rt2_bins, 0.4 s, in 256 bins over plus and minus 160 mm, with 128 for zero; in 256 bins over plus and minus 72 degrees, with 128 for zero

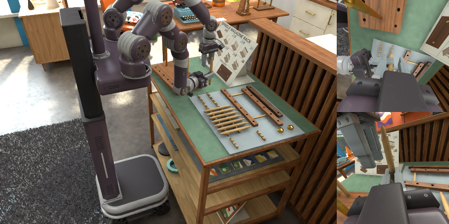R 512 -24 155, 94 33 0, 33 -94 0, 14. L 508 16 203, 0 0 -100, 99 11 1, 34. Base. Camera -150 -1159 908, 27 74 -62, 94 -35 -1

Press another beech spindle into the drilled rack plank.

0 128 127 128 128 128 128 255 131 100 126 128 128 128 164 128 128 128
